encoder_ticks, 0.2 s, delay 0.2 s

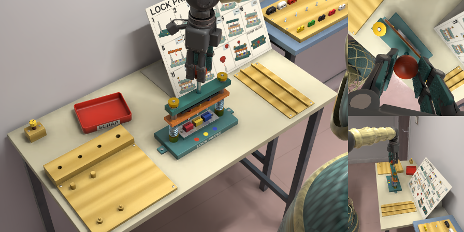R joints 123 44 62 109 111 79 27, 694 -179 237, 0 0 -100, 51 -86 0, 39. Torso joints 576. Base. Camera -97 509 1117, 56 -43 -71, -61 -79 0
3447,2550,2753,3293,3311,2950,2354,39,576,0,0,2048

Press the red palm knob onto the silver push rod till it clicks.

3441,2549,2748,3296,3304,2943,2357,31,576,0,0,2048
